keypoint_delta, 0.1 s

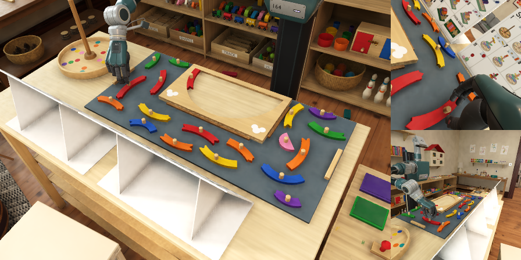R -305 724 964, 0 100 0, -8 0 -100, 25, tips 15 26 125, 23 67 126, 6 67 125, -10 40 66, -22 39 60. Base. Camera 780, -4 73 68, 100 6 0

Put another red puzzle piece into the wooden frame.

R500502500t500499500i500500500m500499501r500500500l500500499 B500500500
